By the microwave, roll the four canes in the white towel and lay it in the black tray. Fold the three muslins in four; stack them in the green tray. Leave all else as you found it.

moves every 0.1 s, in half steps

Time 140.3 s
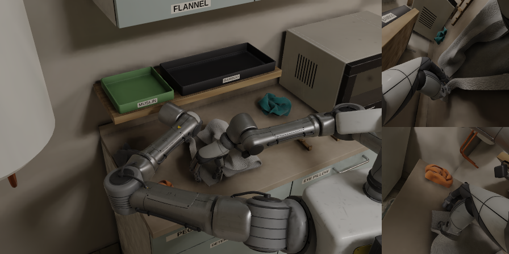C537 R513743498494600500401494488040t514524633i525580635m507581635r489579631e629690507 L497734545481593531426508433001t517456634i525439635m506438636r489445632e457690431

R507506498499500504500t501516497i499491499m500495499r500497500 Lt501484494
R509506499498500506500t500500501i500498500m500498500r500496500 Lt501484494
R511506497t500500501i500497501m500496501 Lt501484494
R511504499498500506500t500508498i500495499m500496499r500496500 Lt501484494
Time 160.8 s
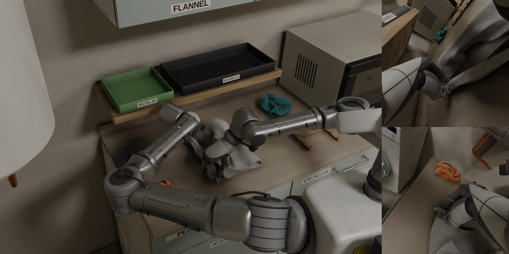C537 R522743500503600501403504474000t518548631i526563636m507564636r489557632e631685509 L497734545481593531426508433001t517456634i525439635m506438636r489445632e457690431

R507480498t503530484i495477490m499486494 L505494497t501484494
R506470500499502504500t503530484 L508492496t501484494
R508462501499502504500t503530483i489481491r500499499 L509490497t501484494
R510462501499502504500t504531483i489482492m499485493 L509490499499502502500t501484494
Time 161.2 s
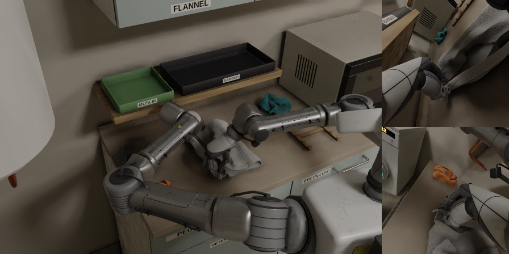C537 R523737500501600500403501476000t518548631i530560635m506563636r489556631e634683509 L498733545481593531426508433001t517456634i525439635m506438636r489445632e457689431

R511466499499502504500t504531483i490481491 L511488499t501484494
R513470498499502504500t504531483i493478490r500499500 L513486498t501484494
R519472500499502504500t503530483i497476489 L520482498t501484494
R523472501499502504500t503530483m501488495 L524478497t501484494
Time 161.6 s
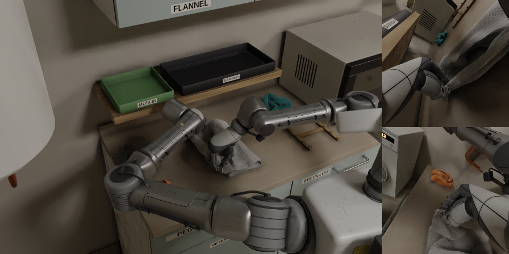C537 R525732500499600499403499477000t518549632i528561636m505561635r489556631e638681511 L500731545481593531426507434001t517456634i525439635m506438636r489445632e457689432

R525474500t504530483i493478490 L528474498501500503500t501484494
R529476501499502502500t504530482i494477489 L530472499t501484494
R532476500499502502500t504531482m500487494 L532472500t501484494
R533476502499502502500t504531482r500499500 L534472498499500502500t501484494
